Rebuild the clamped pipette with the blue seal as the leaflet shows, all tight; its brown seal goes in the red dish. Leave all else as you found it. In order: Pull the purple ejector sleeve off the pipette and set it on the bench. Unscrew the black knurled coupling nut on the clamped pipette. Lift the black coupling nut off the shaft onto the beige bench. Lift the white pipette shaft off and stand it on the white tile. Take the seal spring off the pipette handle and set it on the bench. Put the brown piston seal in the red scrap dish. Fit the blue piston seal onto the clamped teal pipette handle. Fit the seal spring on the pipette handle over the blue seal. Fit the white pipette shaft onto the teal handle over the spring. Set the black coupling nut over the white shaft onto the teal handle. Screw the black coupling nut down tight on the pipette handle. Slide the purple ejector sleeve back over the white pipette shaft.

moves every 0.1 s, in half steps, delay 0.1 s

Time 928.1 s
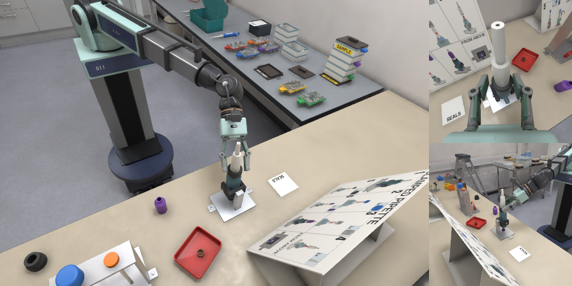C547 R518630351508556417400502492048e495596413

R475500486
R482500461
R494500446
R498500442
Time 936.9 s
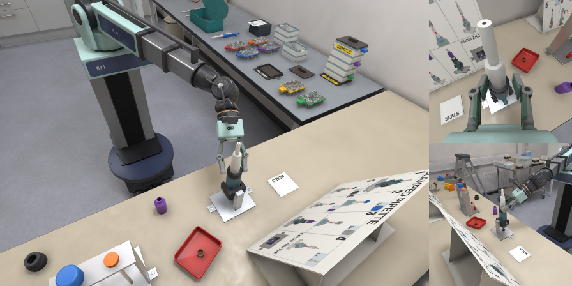C547 R517631348511556418401503489048e492597412

R531502478
R529500516
R515500546
R497500548
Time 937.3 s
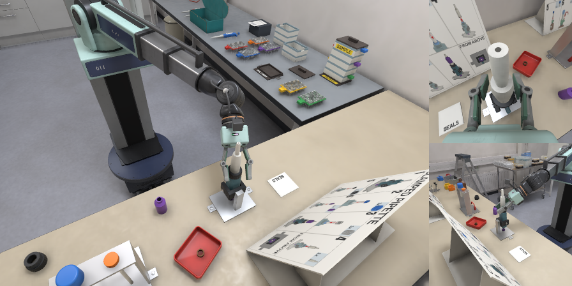C547 R519631344508556418400502491048e496597407

R490500534
hold
R494498509502500499460
R498498504502500499460
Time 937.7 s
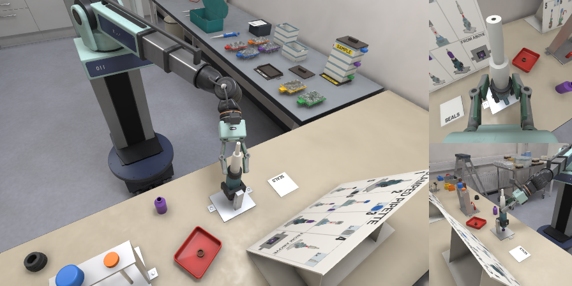C547 R518632350509556417400502491046e494597413

R498498501502500499460
R501500502500500500460
R503500500500500500490
R503500500500500500490
R503500500500500500490
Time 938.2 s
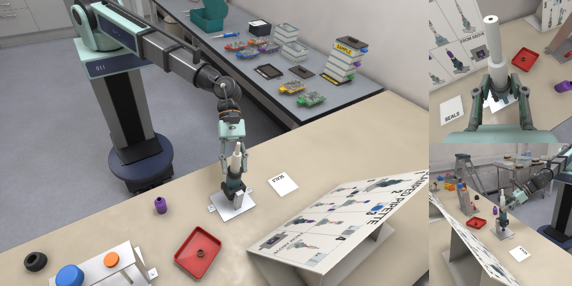C547 R518631350509556418400502491041e494597413

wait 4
R502500499500504500500
R502500499500510500500
R502500499500518500500
R503500498499522498500
R503500498499522498500
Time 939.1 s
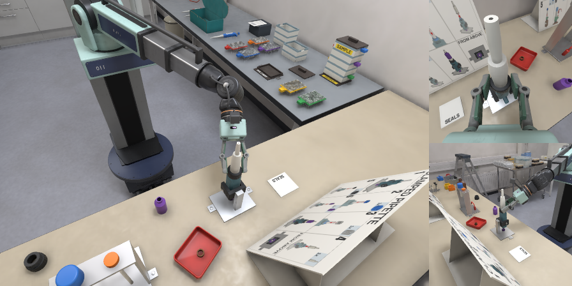C547 R518631350504556417400502496041e496597413

R503500498499518498500
hold
hold
hold
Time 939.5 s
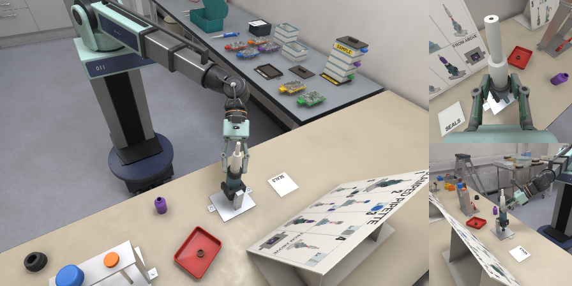C547 R518631350497556417400502504041e500597413

R502500499502510499500
R503500498502516499500
R503500498500524497500
R503500498499530498500
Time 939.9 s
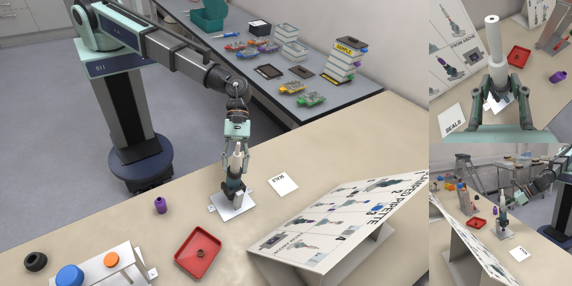C547 R518631350494556418400501509041e502597413

R502500499499530498500
R503500500499524498500
R501500502500516497500
hold
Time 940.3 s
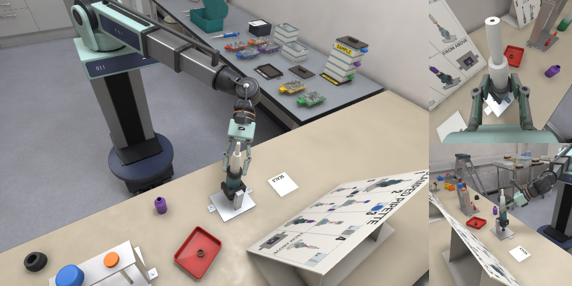C547 R518631349482556419403501523041e508597411

R502500503
hold
hold
R500500500500500500500
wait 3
R501500502500500500523
hold
hold
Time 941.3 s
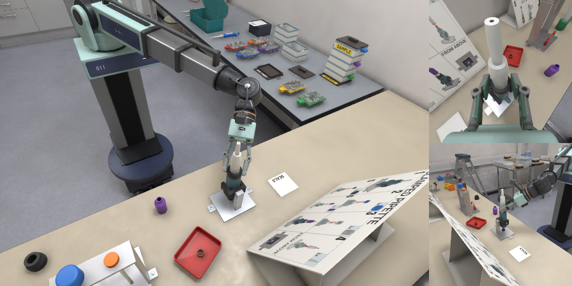C547 R518631349481556419403502523041e509597411

hold
hold
hold
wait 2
R502494510500504497500
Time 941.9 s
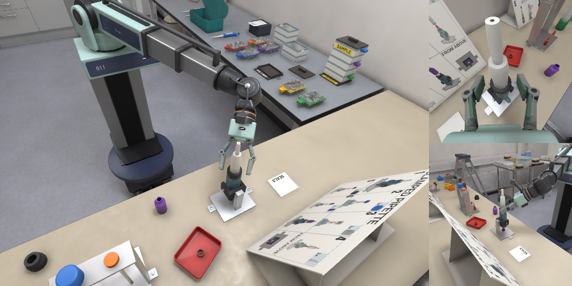C547 R518631350481556419403502524064e509597411

R506486525
R499476550502500499500
R484472570503494500494
R453480579506488501500
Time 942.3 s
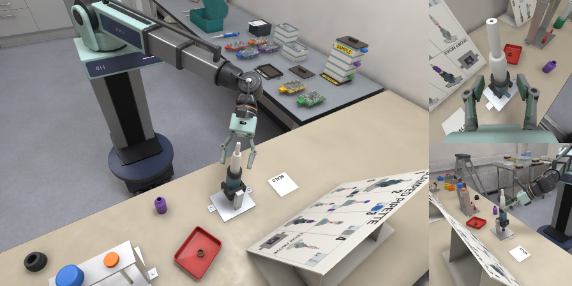C547 R518629355481556420403502524064e509595414

R428496578506482501500
R403518556508478501500
R391534530508476501500
R390546497508476501500
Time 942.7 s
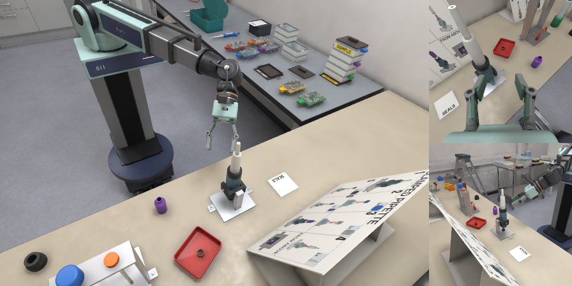C547 R505629367489559420401501514058e495593426

R393556473508478501500
R397560458507480500500
R399562451507480500500
R398562449507480500500
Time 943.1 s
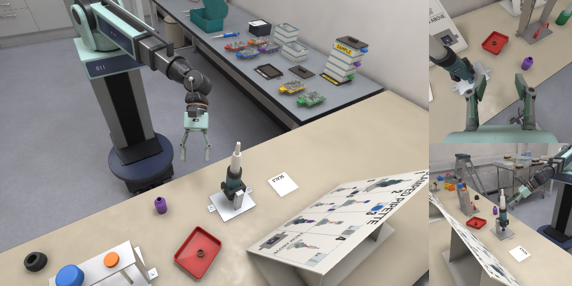C547 R487638363500563422400500501058e472598425

R401562450508480501500
R405558452508482501500
R413554456506484501500
R431540465504488502500
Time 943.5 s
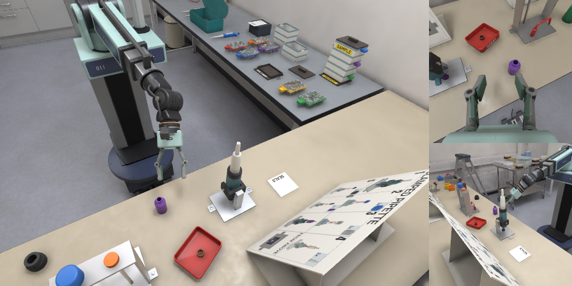C547 R470649354508567426401500489058e453605417

R452528477503492500500
R475514488
hold
hold
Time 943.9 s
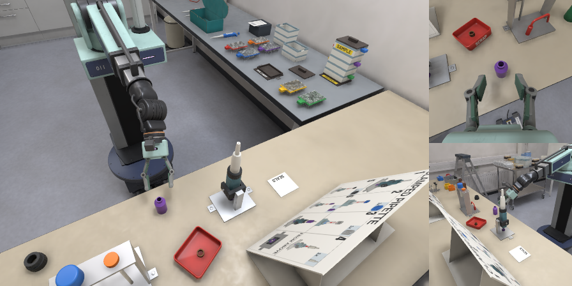C547 R462654350512568427401500484058e443609412

hold
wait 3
R502510489
R504520478
R507536461
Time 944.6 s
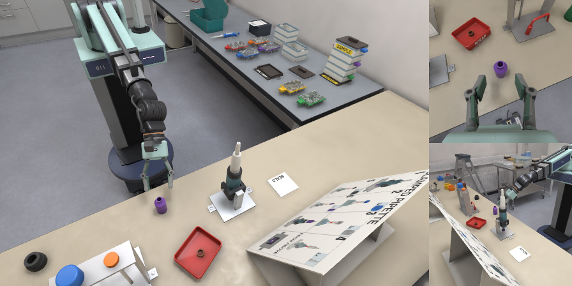C547 R462655349512568427401500484058e443609412

R508544453
R508544453
R507538458
R504532468
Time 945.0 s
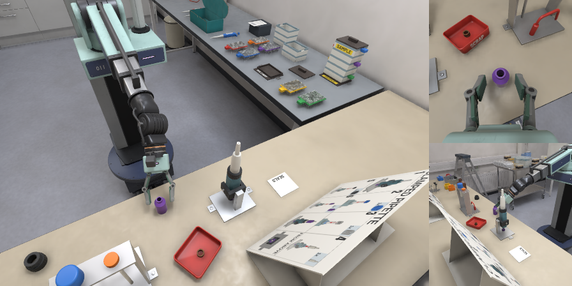C547 R463662342512568427401500484058e445615405

R504524475
R503514483
hold
hold
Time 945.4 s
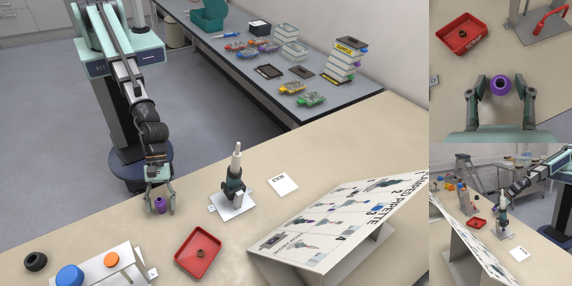C547 R464666337512568427401500484058e446620400

hold
R500500500500498500460
R500500500500498500460
R500500500500500500460
R500502500500500500460
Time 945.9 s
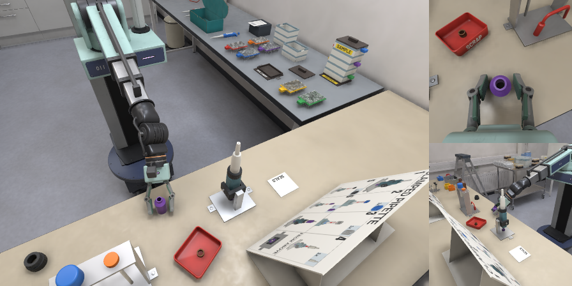C547 R464666337512568427401500483041e445620399

R500502500500500500468
hold
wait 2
R500488500
R501474502
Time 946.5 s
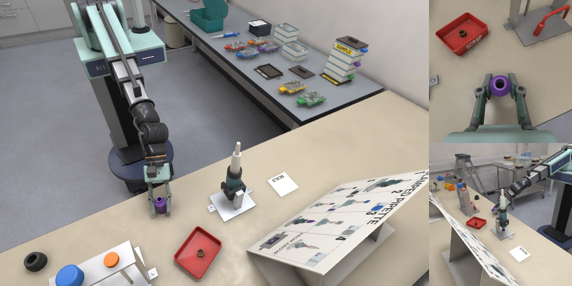C547 R464666337512568427401500483032e445620399

R507448503
R515426504500498500500
R530406504500496500500
R543394506500492500500
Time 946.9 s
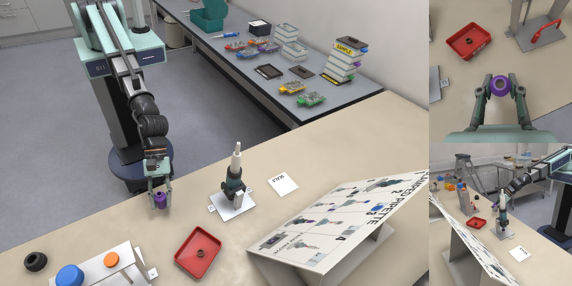C547 R465656338513568428401500483032e446613400

R552388508500490500500
R556386510500490500500
R556386510500490500500
R557386511500492500500
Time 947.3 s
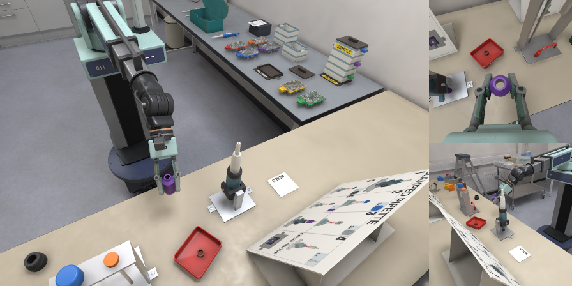C547 R474637339516568429403500478032e451597401

R557388511497490500500
R561388511499490498500
R567394512499490498500
R575398513500490500500
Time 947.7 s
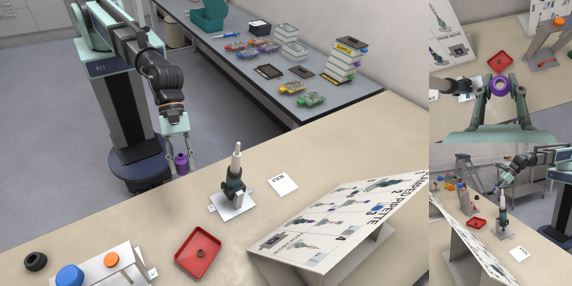C547 R484617341520568429404500472032e458581402

R585408516500488500500
R593416518500488500500
R600426517500486500500
R606438518499486498500
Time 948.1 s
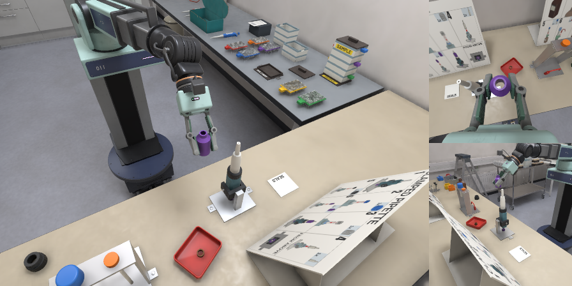C547 R499601344525568431406500466032e468567402

R600456517499488498500
R586476515499490498500
R560508512500492500500
R533536506
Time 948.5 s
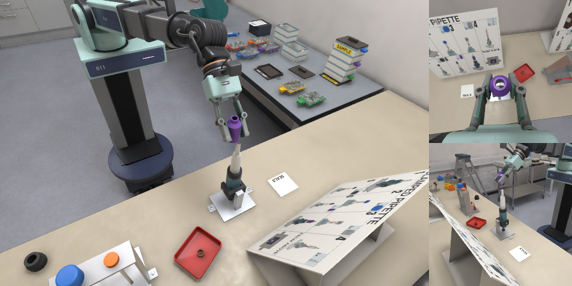C547 R516594347530568433409500459032e481560403

R514558502
R506564501
R501558502
R498546501
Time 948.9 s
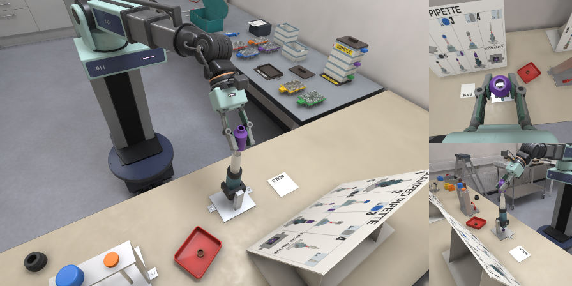C547 R519603347531568433409500458032e484566403

R498528501
hold
hold
hold
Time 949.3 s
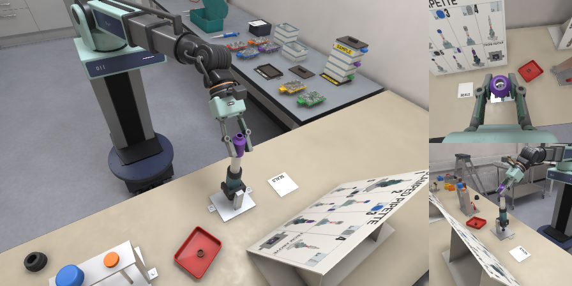C547 R519608347531568433409500458032e484571403

R500512500
R500526500
R500544500
R500552500
R500552500
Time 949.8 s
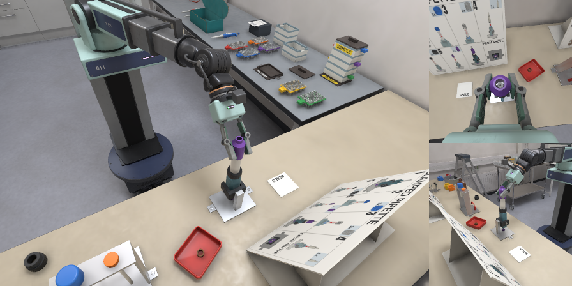C547 R519612347531568433409500458032e484574403

R500544500
R500536500
R500528500
R500524500
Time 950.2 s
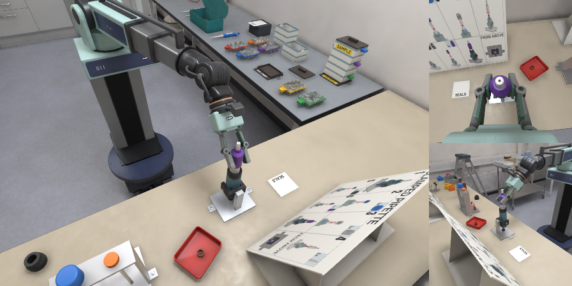C547 R519620347531568433409500458032e484581403

R500530500
hold
hold
R502530499
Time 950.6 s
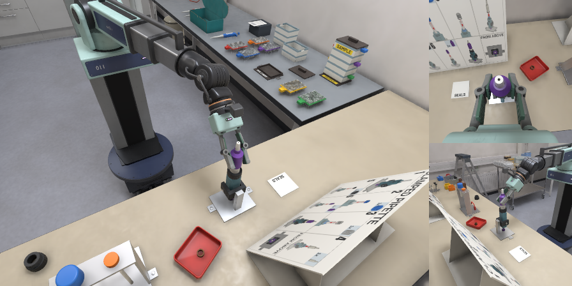C547 R519620347532567432409500458032e484583403

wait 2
R500522500
R500514500
R500504500
R500498500
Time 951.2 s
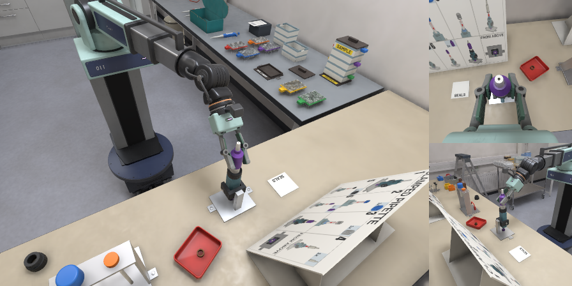C547 R519620347531567433409500458032e484582403

R500496500
hold
hold
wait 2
R500500500
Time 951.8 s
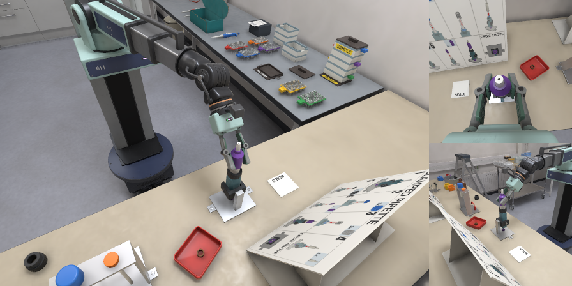C547 R519620347531568433409500458032e484582403

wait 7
R500500500500500500526
hold
hold
hold
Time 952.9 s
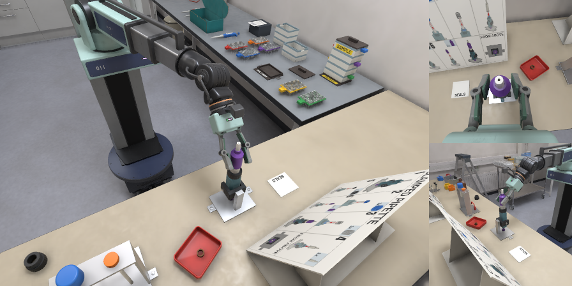C547 R519620347531568433409500458054e484582403

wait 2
R500498503
R495488511
R489474522
R480454541
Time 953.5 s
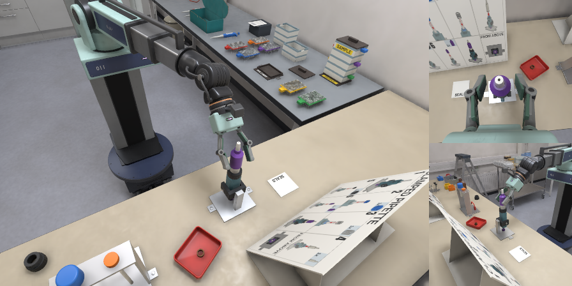C547 R519620348531568433409500458058e484581404

R473436556
R471422562
R471418562
R477432548
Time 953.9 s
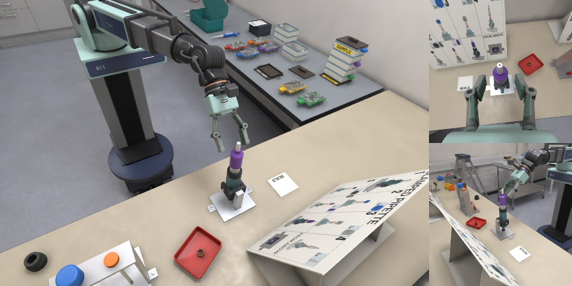C547 R515610356531568433409500458058e479573412

R484452533
R493476515
R497492507
hold
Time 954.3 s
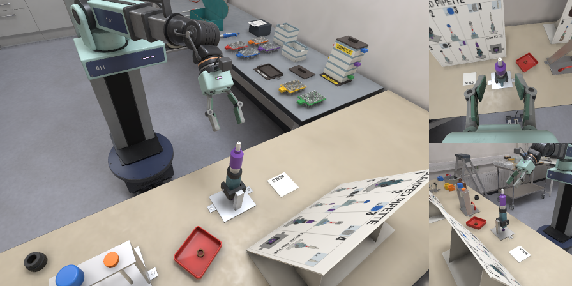C547 R511600363531568433409500458058e476565418

hold
hold
hold
hold
